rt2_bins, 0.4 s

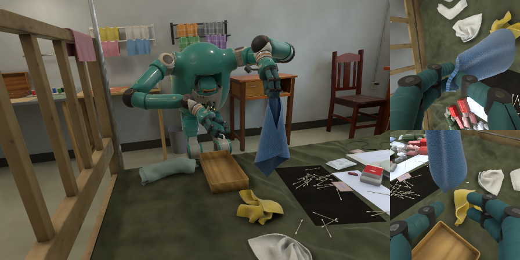R 614 -68 281, 72 50 -48, 58 -81 3, 29, tips 0 -23 146, 12 23 147, -12 23 147. L 744 71 445, 65 -12 -75, -74 11 -66, 0, tips 0 5 146, 12 -8 148, -12 -9 148. Base. Camera 1448 -365 597, -93 19 -32, 22 97 -6

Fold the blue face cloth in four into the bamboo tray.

0 119 131 121 104 162 138 202 128 128 128 128 127 128 128 127 128 124 136 129 138 132 74 255 128 128 128 128 128 128 128 128 128 128 128 128
